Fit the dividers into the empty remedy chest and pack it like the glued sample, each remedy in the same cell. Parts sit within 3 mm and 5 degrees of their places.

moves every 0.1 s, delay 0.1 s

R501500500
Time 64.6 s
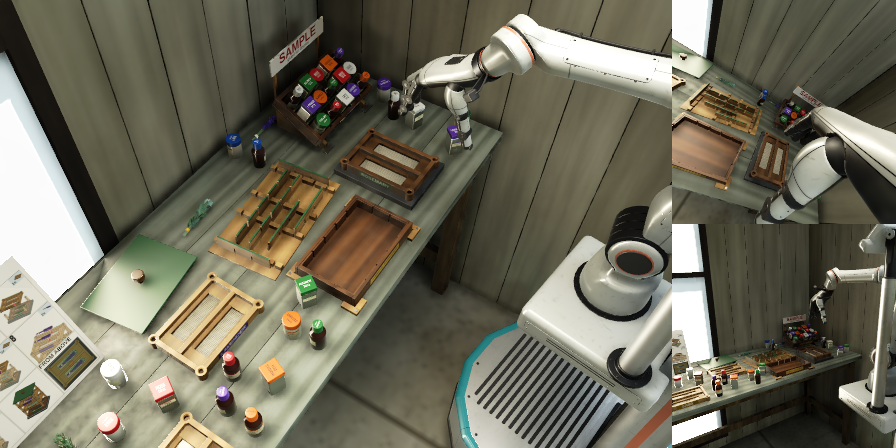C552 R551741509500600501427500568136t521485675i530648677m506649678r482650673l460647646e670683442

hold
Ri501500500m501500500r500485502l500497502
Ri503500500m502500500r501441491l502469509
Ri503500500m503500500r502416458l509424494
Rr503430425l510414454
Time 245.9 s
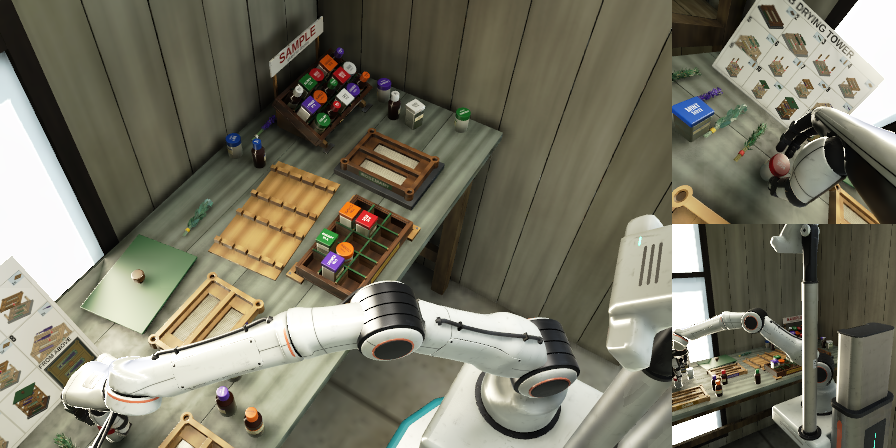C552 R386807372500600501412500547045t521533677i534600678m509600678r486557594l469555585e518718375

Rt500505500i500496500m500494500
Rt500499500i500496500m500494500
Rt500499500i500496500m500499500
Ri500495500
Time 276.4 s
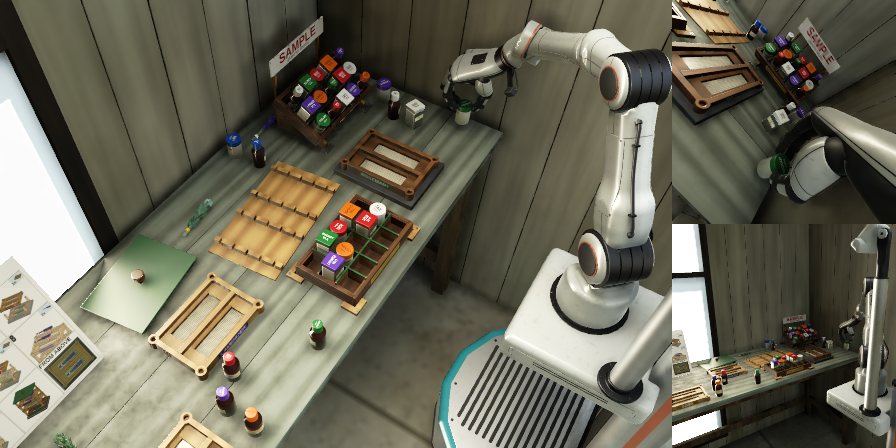C552 R586798591508598519408500539032t522539676i533593677m509592678r486558584l470558576e631690480

R501493500r500501497l500501497
R500497499r499502498
R500499499
Rt500517496r500502499l500501499
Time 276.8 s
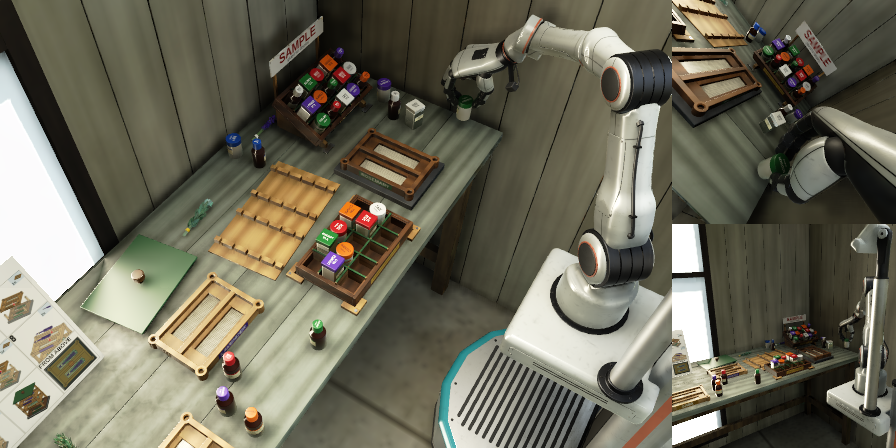C552 R586796591508598519408500539032t522539676i533593678m509592678r486559581l469559573e631689479

R500498499
R500493499
R499485497500499500500
R496475491500497500500
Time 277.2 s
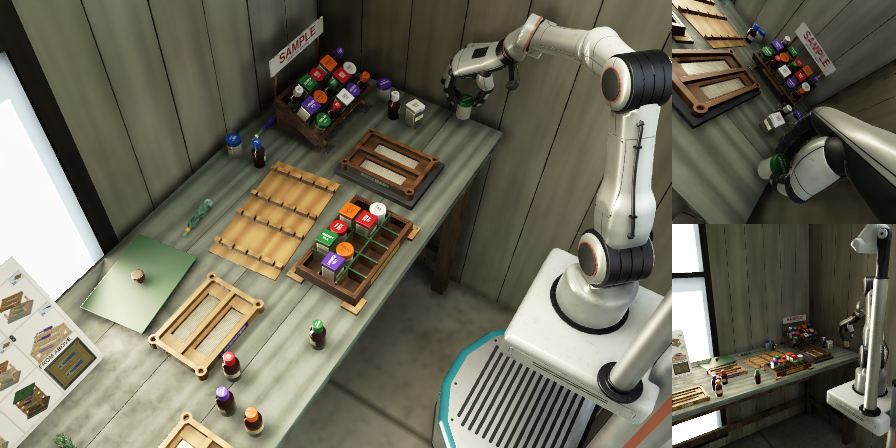C552 R586794591508598518408500539032t521539676i533593678m509593678r486560580l469560572e632689479

R491468484500496500500
R485473472500493500500
R478483461500489500500
R474492455499487500500
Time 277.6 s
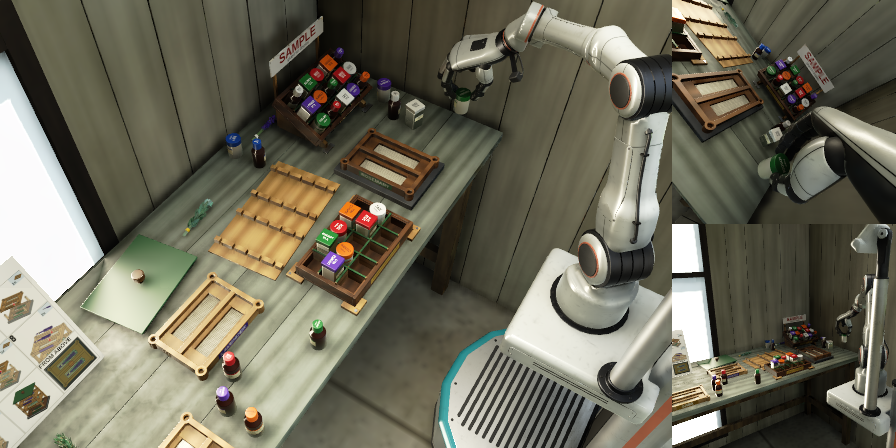C552 R581783582506598520405500530032t521539676i533593678m509593678r486560580l469560572e632686471

R473497453499486500500
R474500453499486500500
R473500452499486501500
R473499452498486501500
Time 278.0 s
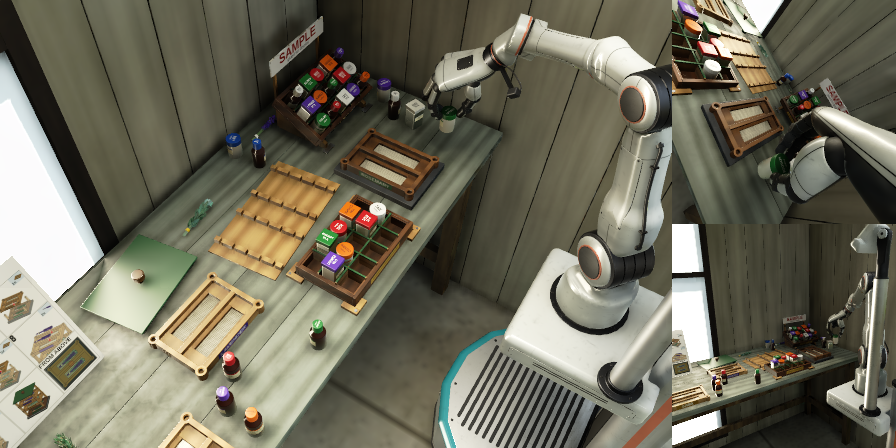C552 R569782562502598521400500510032t521540676i533593678m509593678r486560580l469560572e633683460

R474499453498486500500
R473500453499486500500
R473500453499487501500
R473499453498486501500
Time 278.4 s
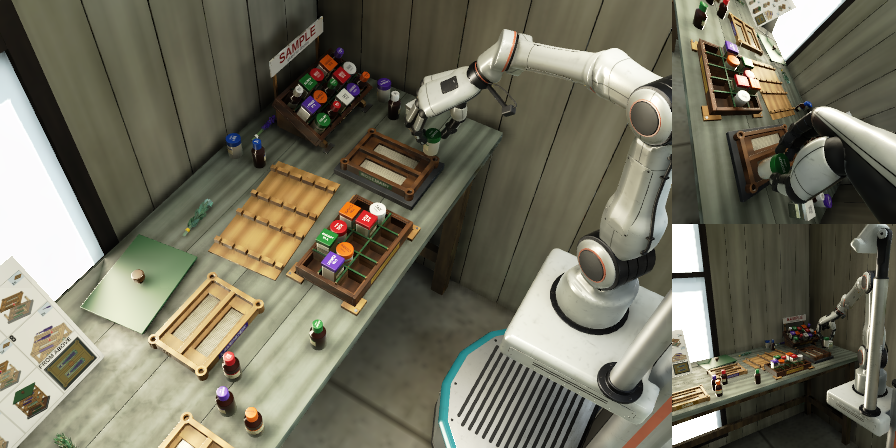C552 R556782541498598521401500489032t521540676i533593678m509593678r486560580l469560572e634681452

R473499453498486500500
R473500453498486500500
R473499453498486501500
R473499453499486501500
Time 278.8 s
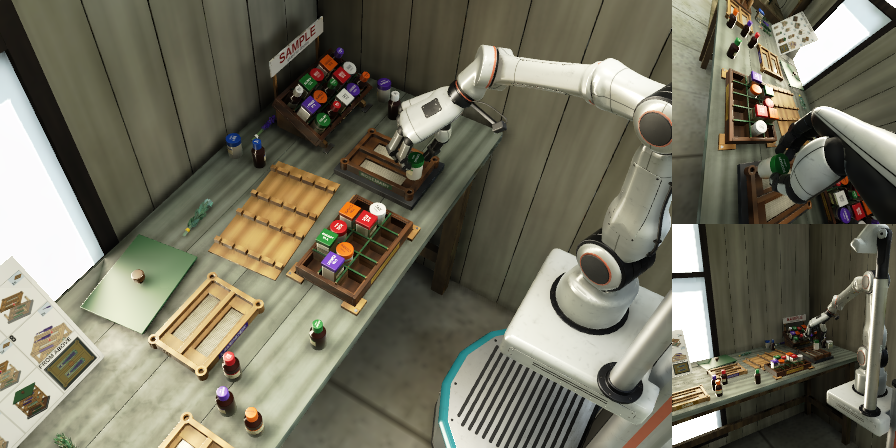C552 R544782521494598519405501468032t521540676i533593678m509593678r486560580l469560572e635681447

R474500454499486501500
R474500454498486501500
R474499455498487501500
R473499454499486501500
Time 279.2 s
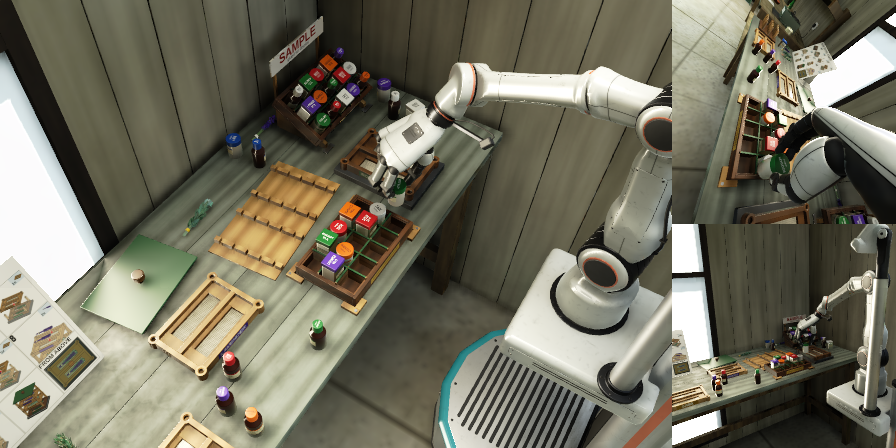C552 R532782500491598517414501449032t521540676i533593678m509593678r486560580l469560572e635681445

R473499453499486501500
R473499453498486501500
R473499454498486501500
R473499455498487501500
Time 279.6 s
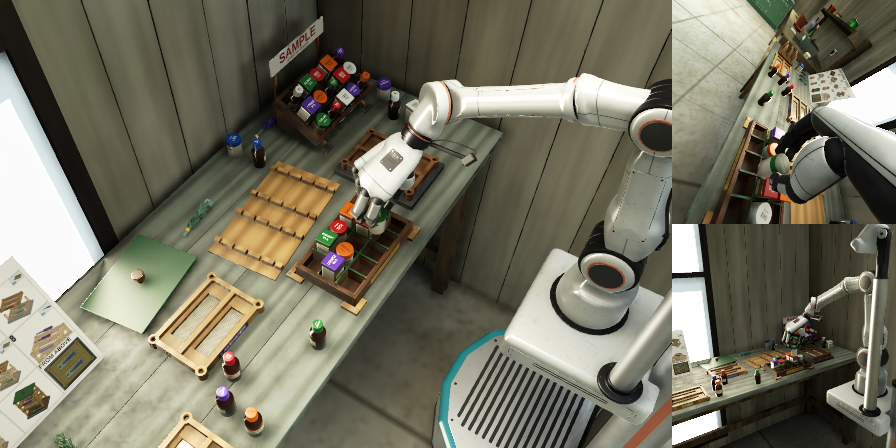C552 R520782480488598515426501432032t521540676i533593678m509593678r486560580l469560572e632681446

R474501454498487501500
R477505460499488501500
R480511466499489501500
R488519478498493501500
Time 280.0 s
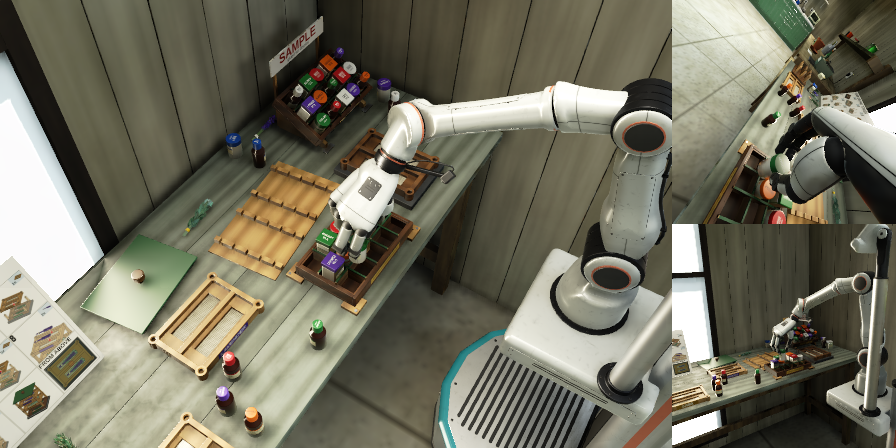C552 R508784461486598512441501420032t521540676i533593678m509593678r486560580l469560572e624682448

R495524489498497501500
R499521497
R500515500
R501507501
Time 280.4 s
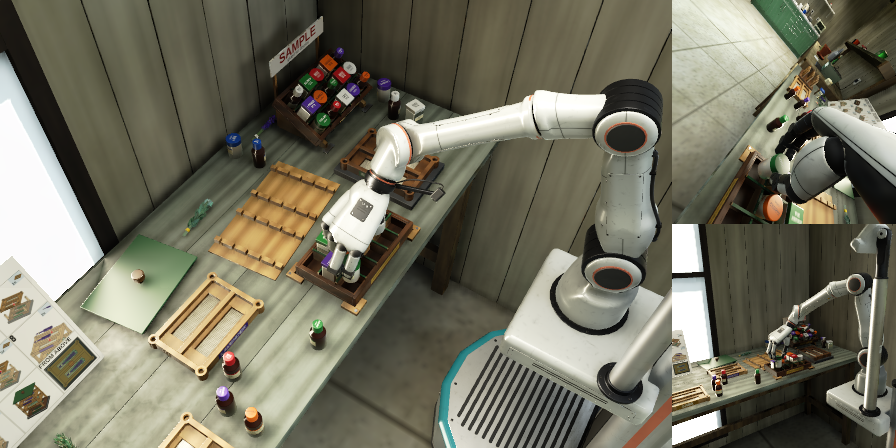C552 R506793456485598510445500417032t521540676i533593678m509593678r486560580l469560572e618684449

R501501500500500501500
hold
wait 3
R502499501
hold
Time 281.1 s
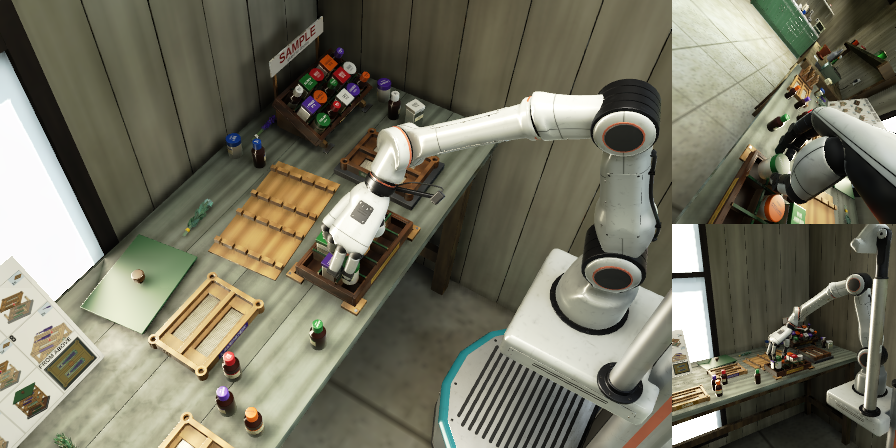C552 R506794456484598510445500417032t521540676i533593678m509593678r486560580l469560572e617684449

hold
R501499501
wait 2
R501502500500500499500
R501507500
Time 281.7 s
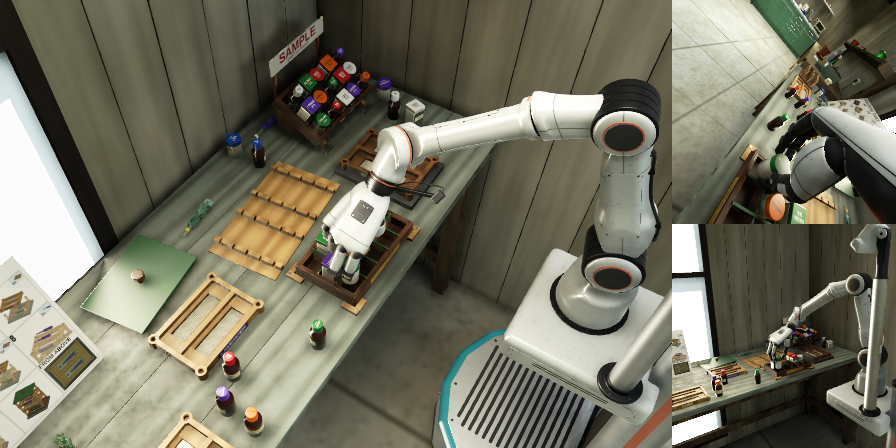C552 R506794456484598510445500417032t521540676i533593678m509593678r486560580l469560572e617684450

R501513500
R501517500
R501516500
R501513501500500500500
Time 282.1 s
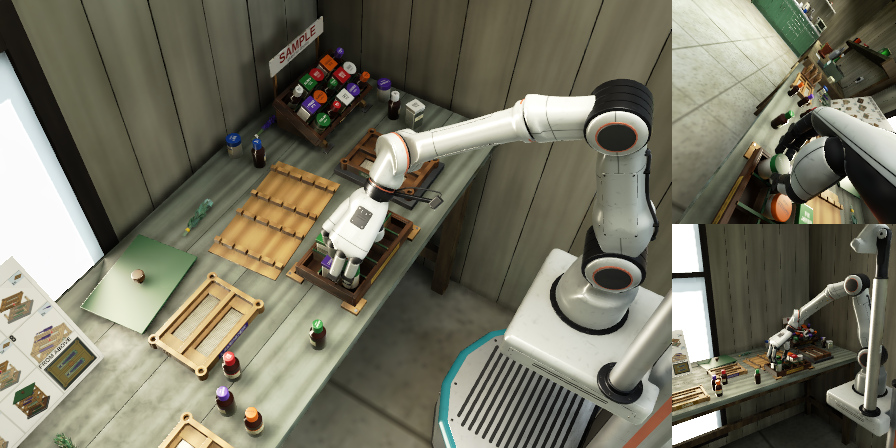C552 R506800456486598510445500417032t521540676i533593678m509593678r486560580l469560572e614685451

R502509501
R502506500
R501502500
hold
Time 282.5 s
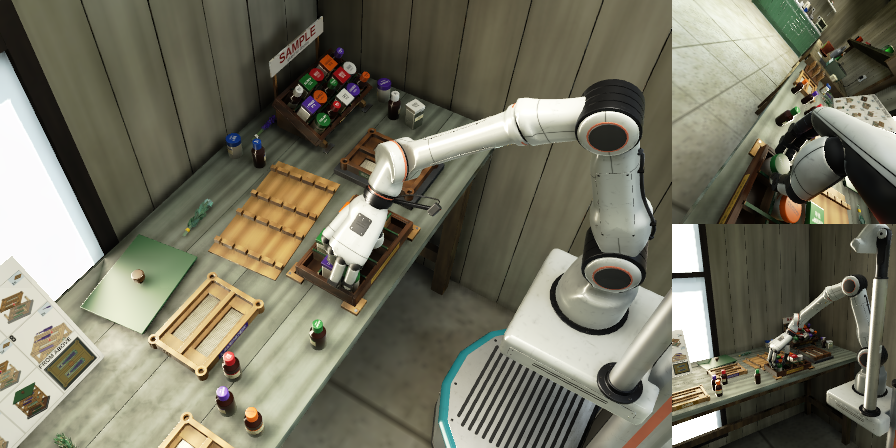C552 R506805456486599510444500417032t521540676i533593678m509593678r486560580l469560572e612686451

hold
Rt500508498i500496499m500495499
Rt499500500i500499500m500499500
Rt500499500i500501500m500501500
Rt500499500i500502500m500502500
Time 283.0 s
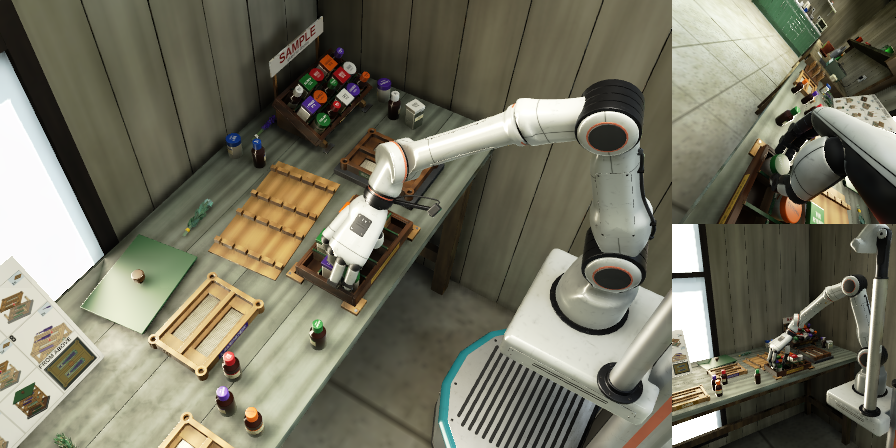C552 R506805456486598510445500417034t521538677i534593678m509593678r486560580l469560572e611686452

Rt500499500i500503500m500503500
Rt500498500i500503500m500503500
Rt500497500
Rt500498500m500502500r500500501l500500501
Ri500501500r500498506l500500504
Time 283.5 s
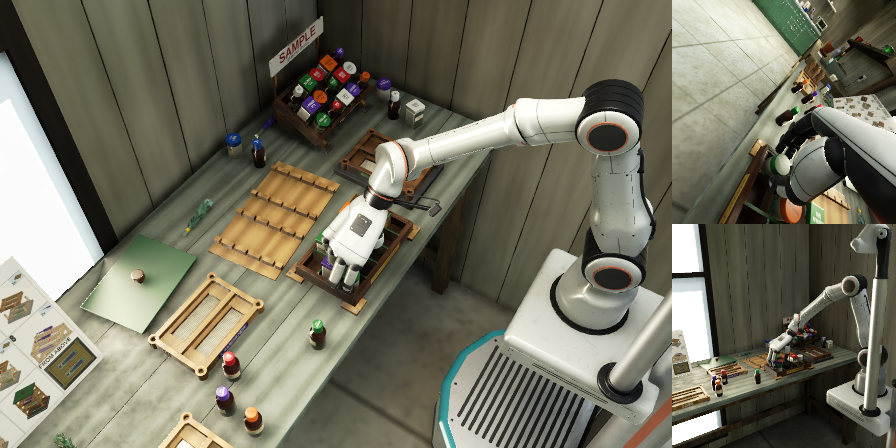C552 R506805456486598510445500417041t521535677i534597678m509597678r486560580l469560572e611686451

Rt501501500r500498505l501497507
R501495500r500496506l501496508
R501489500r500499507l501497506
R500479499t500506500i500495500m500494500r500499508l501499506
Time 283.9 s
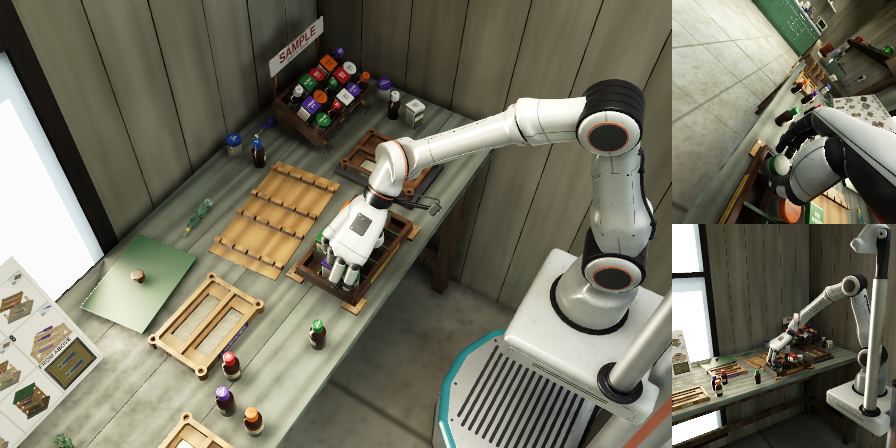C552 R506804456486598510445500417041t521535677i534598678m509598678r486557587l469556580e612685451

R497469496500501500500
R489469487499504499500t500505500i500494500m500494500
R479481475499507498500i500498499m500498499
R470491467499509498500t500507498i500496499m500496498r500501498l500500498
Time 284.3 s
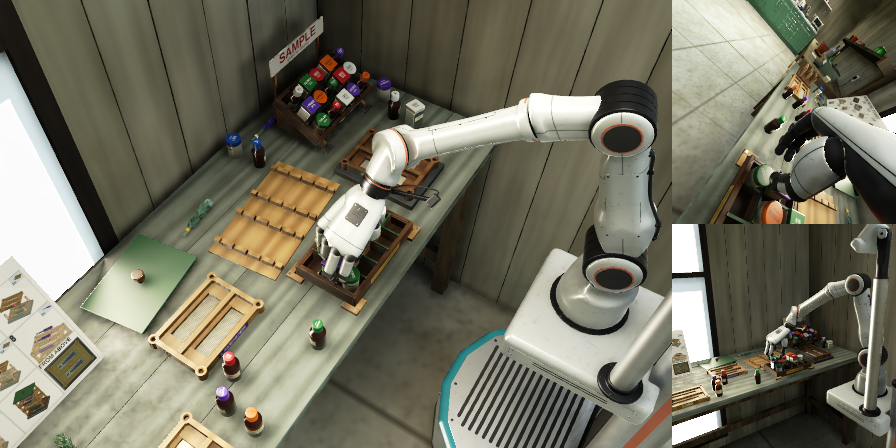C552 R502793452487599510441500419029t522541677i534592678m509591678r486557594l470556585e616684449

R465496461498510498500t500501500i500499500m500499500r500501500l500499500
R463499459498511499500t500506499i500497500m500497500r500500498l500500498
R462500458498512499500t501509498i499495499m500495499r500500496l501501496
R463499459497511500500t500498500i500501500m500501500r500500501l501500501
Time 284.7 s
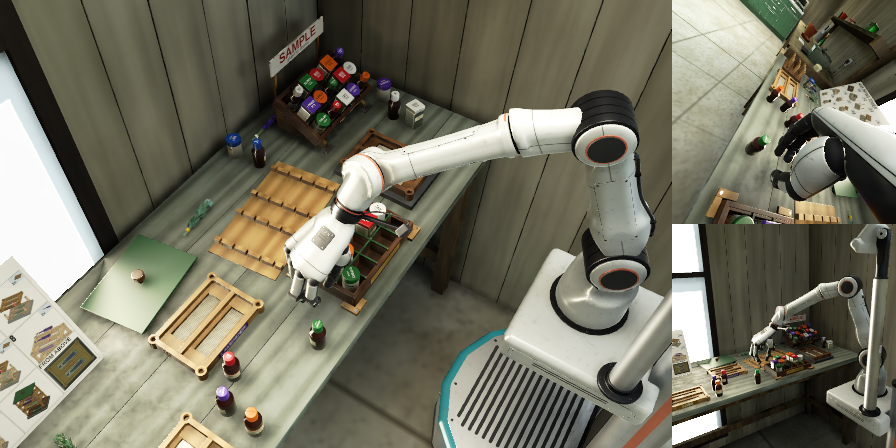C552 R486792435493599510429502430021t522546676i534589678m509589678r486557592l470555583e607687446

R464498459497511501500l500500502
R464499459498511501500t499493502
R463499458498511500500l500500501
R463499458497511500500
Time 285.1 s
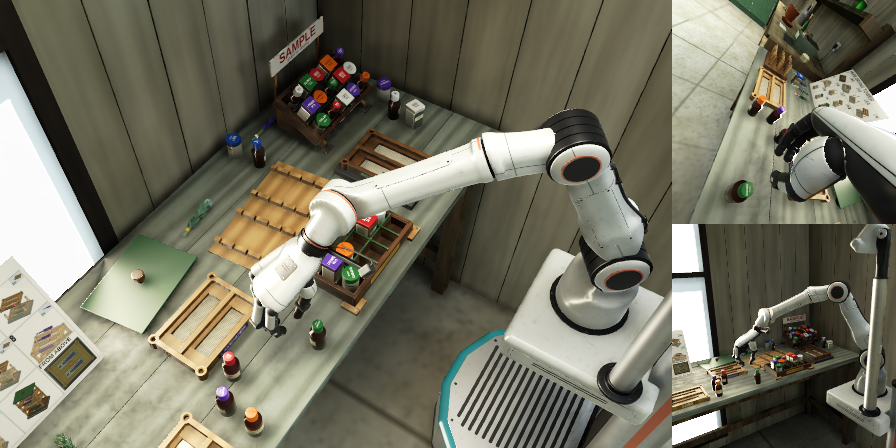C552 R470791417497600508418502443026t521543676i534590678m509590678r486557594l469556584e596692441

R463499459497511501500
R464499459497511502500
R463499458497511501500
R465500461497511501500
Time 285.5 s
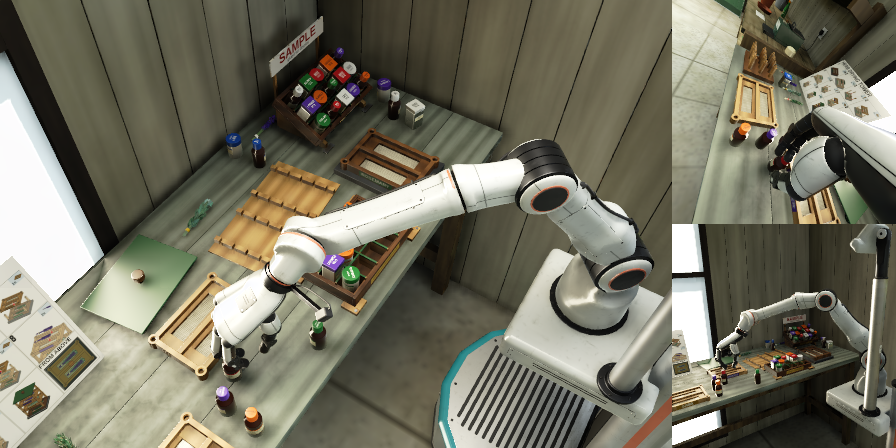C552 R453791398500600504409502458026t521543677i534590678m509590678r486557594l470555585e583701433

R470501467498510501500
R479504475498507502500
R489508487499503502500
R496508495
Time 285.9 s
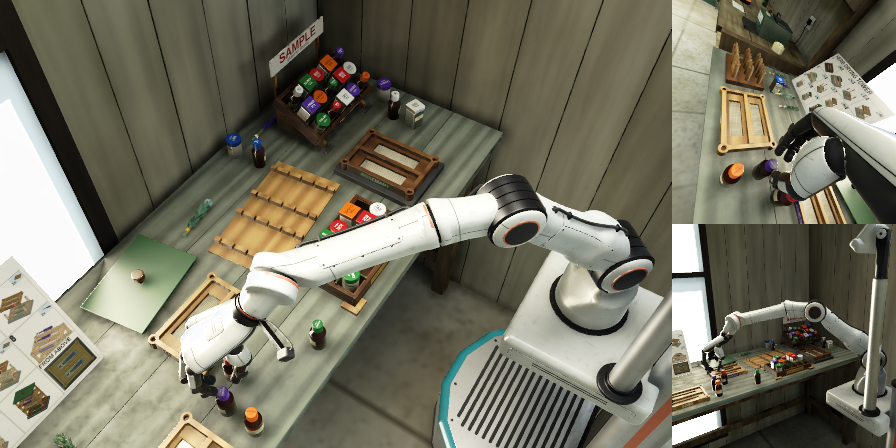C552 R442793385501600501405501470026t521543677i534590678m509590678r486557594l470555585e572714425

R499504499
hold
hold
hold
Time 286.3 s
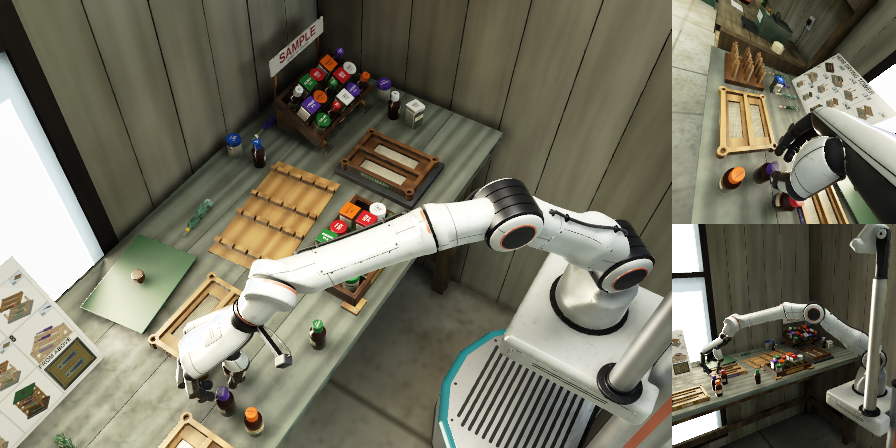C552 R441795384500600501405500470026t521543677i534590678m509590678r486557594l470555585e570715424

R502502501
R502506501
R501510501
R501512501
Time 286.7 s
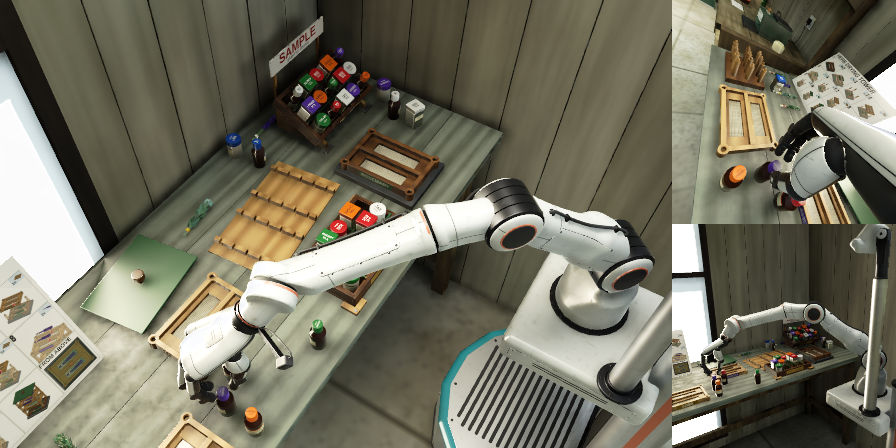C552 R441797385500600501405500470026t521543677i534590678m509590678r486557594l470555585e571715425

R501511501
R501507501
hold
hold
